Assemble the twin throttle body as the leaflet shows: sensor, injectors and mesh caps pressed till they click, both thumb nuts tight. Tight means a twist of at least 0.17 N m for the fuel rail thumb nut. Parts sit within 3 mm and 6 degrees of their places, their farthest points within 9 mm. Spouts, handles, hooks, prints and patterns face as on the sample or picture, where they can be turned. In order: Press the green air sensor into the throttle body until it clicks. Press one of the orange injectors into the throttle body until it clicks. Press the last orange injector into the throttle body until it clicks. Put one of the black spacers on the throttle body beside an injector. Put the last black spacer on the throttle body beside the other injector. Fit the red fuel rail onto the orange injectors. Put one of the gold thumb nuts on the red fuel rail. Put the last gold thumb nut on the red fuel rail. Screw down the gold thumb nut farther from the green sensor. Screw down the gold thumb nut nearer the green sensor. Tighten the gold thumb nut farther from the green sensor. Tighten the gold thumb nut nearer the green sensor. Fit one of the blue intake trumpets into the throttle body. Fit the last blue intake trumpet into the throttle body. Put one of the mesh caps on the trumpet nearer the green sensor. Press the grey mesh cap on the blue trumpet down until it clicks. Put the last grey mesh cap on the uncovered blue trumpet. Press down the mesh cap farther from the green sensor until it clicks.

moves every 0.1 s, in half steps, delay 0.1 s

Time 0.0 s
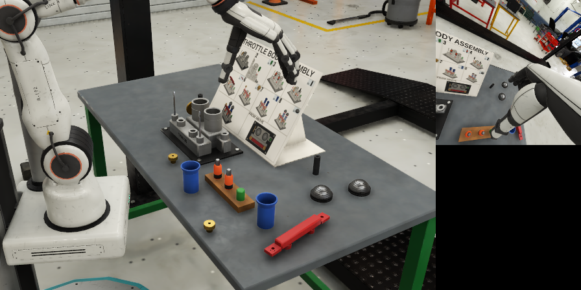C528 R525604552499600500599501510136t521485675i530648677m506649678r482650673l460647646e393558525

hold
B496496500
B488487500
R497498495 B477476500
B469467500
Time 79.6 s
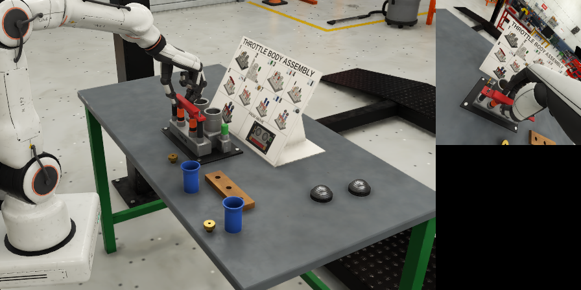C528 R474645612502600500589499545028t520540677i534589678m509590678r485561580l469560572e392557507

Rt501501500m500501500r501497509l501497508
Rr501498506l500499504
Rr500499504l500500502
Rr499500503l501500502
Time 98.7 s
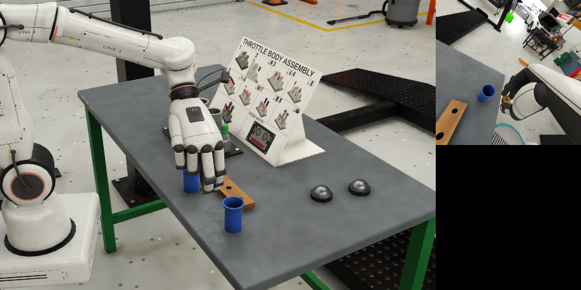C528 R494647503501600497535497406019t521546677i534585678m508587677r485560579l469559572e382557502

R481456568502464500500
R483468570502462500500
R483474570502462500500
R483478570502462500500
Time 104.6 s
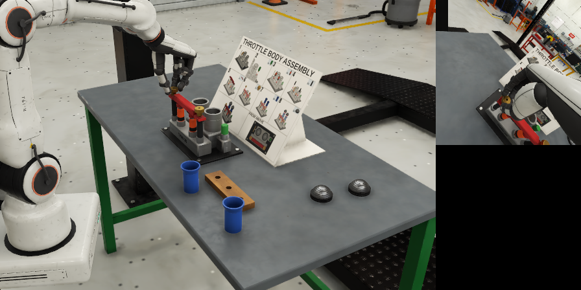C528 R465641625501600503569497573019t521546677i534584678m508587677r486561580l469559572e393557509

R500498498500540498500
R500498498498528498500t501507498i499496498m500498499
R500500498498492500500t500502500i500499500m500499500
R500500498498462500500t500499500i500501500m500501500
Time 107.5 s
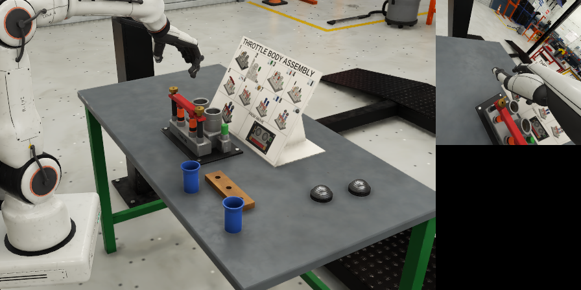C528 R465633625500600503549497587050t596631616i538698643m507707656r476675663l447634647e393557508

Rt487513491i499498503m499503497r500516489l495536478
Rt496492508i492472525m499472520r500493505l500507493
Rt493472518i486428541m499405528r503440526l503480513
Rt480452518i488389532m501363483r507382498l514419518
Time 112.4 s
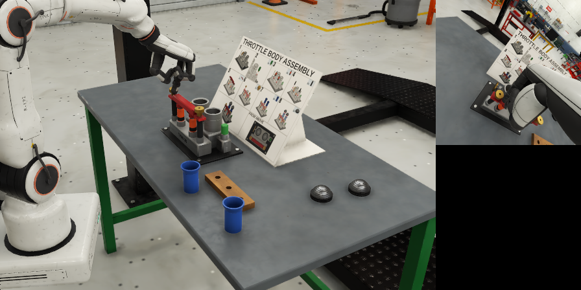C528 R466641619500600500587500549000t530563614i525565675m508562605r486557594l469555585e392557508

R472504524
R481502533
R488502537i499507502
R503502535i499506502
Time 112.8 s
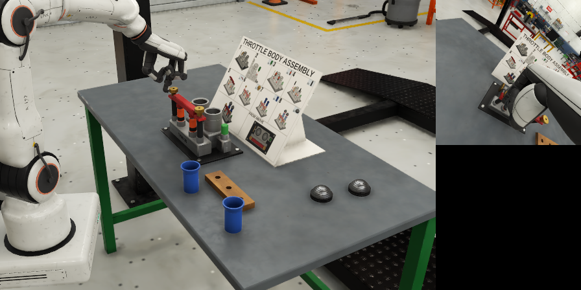C528 R461641624500600499587500549000t530563614i525563675m508562605r486557594l469555585e393557510

R515500531i499505502
R528498516i499503501
R536498500i500501501
R533496483i500499500
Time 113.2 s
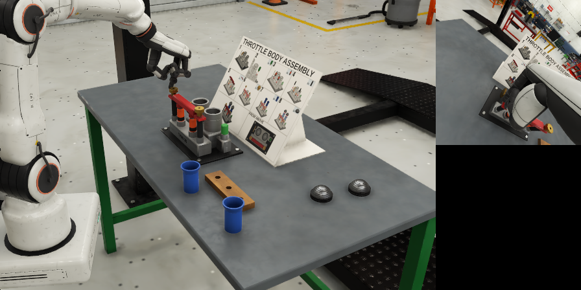C528 R466642630500600499587501550000t530563614i524568677m508562605r486557594l469555585e396558517

R527498472i500499500
R520498463i500497499
R510494461
R496494461i501495498
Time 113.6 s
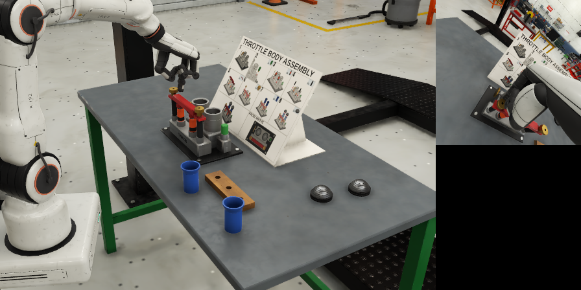C528 R471641624500600499587500549000t530563614i524570678m508562605r486557594l469555585e395557514

R484494463
R471498477i500497499
R464500496
R468504513i500502501
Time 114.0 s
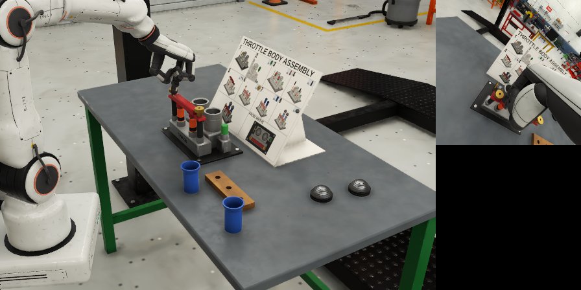C528 R465641619500600500587500549000t530562614i525565676m508562605r486557594l469555585e392557508

R474506524i499503501
R480506535i499506502
R489504535i499508503
R503500535
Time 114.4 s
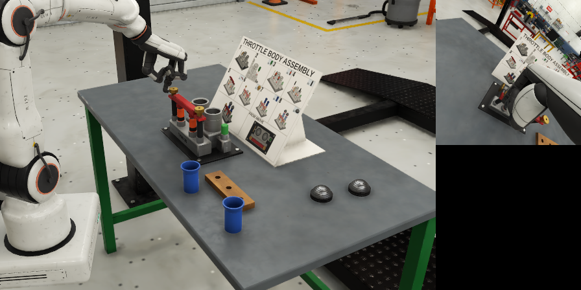C528 R461642625500600499587500549000t530562614i525563675m508562605r486557594l469555585e393557510

R517498531i499508503
R530500517i499506502
R535500499i499500500
R533498483i500498499
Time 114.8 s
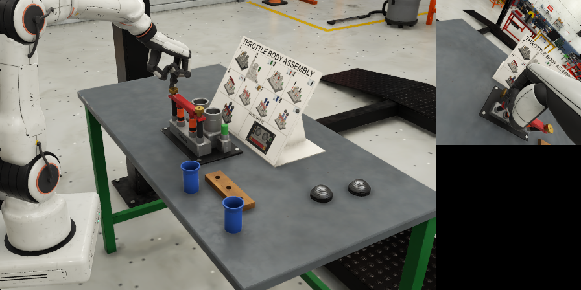C528 R465642630500600499587501549000t530563614i524571678m508562605r486557594l469555585e396558517

R527496472i500497499
R520494465
R510492463i500497499
R496492461i501495499
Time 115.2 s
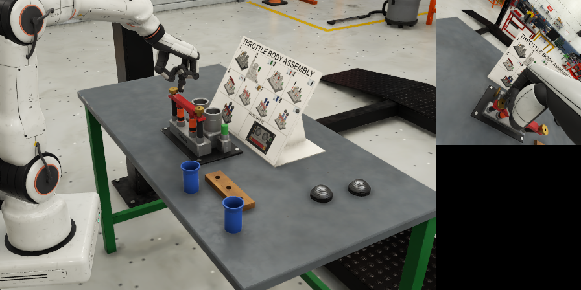C528 R470641625500600499587500549000t530563614i524572678m508562605r486557594l469555585e396557515

R484496463i501495498
R473498480i501495498
R466500497
R468504513i500502501
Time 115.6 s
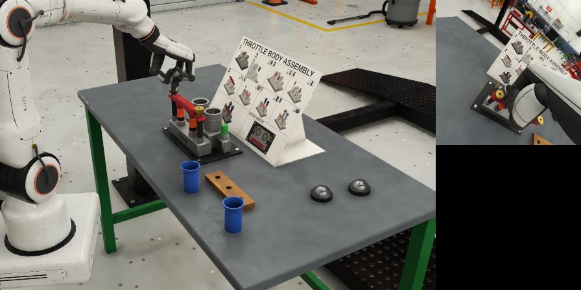C528 R466641619500600500587500549000t530562614i525564676m508562605r486557594l469555585e393557509

R474506522
R481506533i499503501
R489506535i499505502
R503502535i499505502
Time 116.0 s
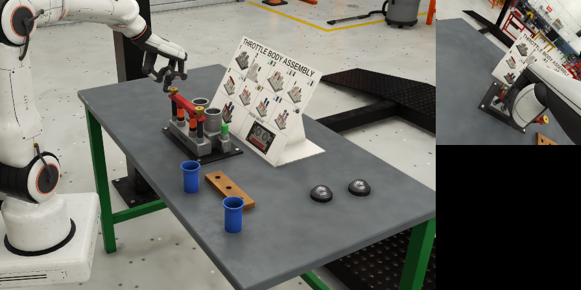C528 R461642624500600499587500549000t530562614i525563675m508562605r486557594l469555585e393557510

R513500532i499506502
R511500520i499507502
Ri499502501
R500496498i500501500
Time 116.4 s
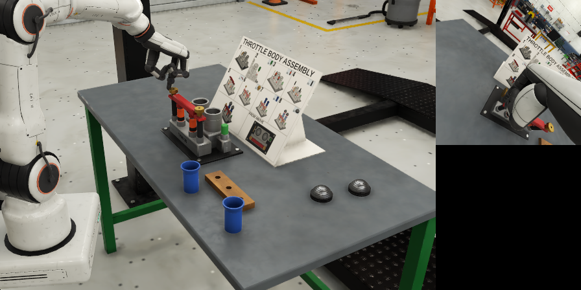C528 R462642630500600499587501549000t530562614i525567677m508562605r486557594l469555585e396557516

hold
hold
R505498497i500499500
R509498497i500498500
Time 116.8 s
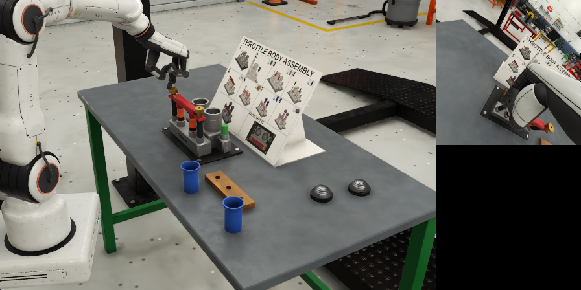C528 R463642630500600499587501549000t530563614i525568677m508562605r486557594l469555585e396557516

R512498498i500499500
R513498496i500501500
R511498496
R511500496
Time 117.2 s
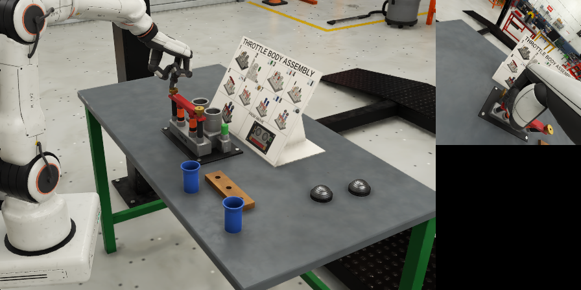C528 R465642630500600499587501549000t530563614i525566676m508562605r486557594l469555585e396558517

R513498496
R511498492
R508500487i499504501
R506500485i499504501
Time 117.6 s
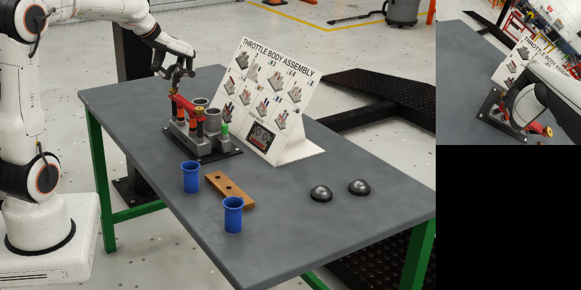C528 R467642630500600500587500550000t530562614i525566676m508562605r486557594l469555585e397558517

R507500483i499504501
R505500483i499503501
R504500484
R502500486i500499500
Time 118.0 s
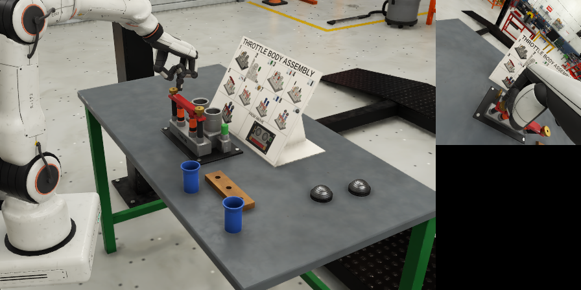C528 R469641627500600500587500549000t530563614i524572678m508562605r486557594l469555585e396557516

R502500486i500497499
R502498486i500496499
R502496486
R502496488
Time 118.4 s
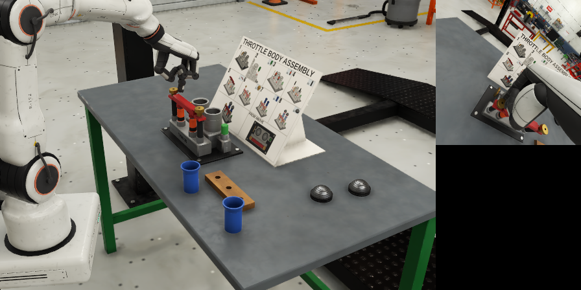C528 R470641625500600500587500549000t530563614i524573678m508562605r486557594l469555585e396557515

R502496488i501494498
R502496488i501494498
R498496488
R494494487i500496499
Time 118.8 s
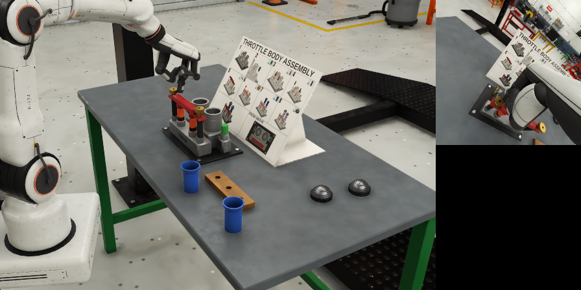C528 R471641623500600499587500549000t530563614i524568677m508562605r486557594l469555585e395557513

R492494487
R494498489
R494498489i500498499
R494498489i500498499
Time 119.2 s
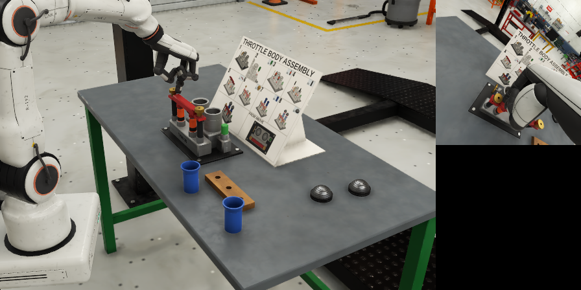C528 R470641621500600499587500549000t530563614i525566676m508562605r486557594l469555585e394557511

R494496489i500498499
R493498491i500501501
R491500495
R488500498i500502501
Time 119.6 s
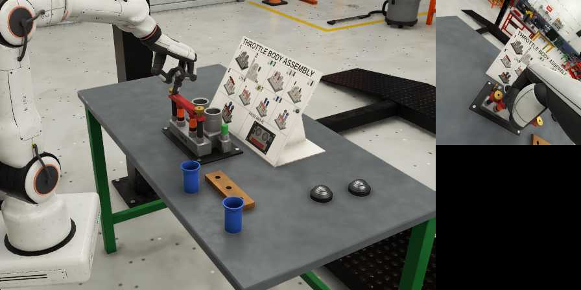C528 R468641619500600499587500549000t530563614i525565676m508562605r486557594l469555585e393557509

R488498500i499502501
R488498500
R488500500
R490500500
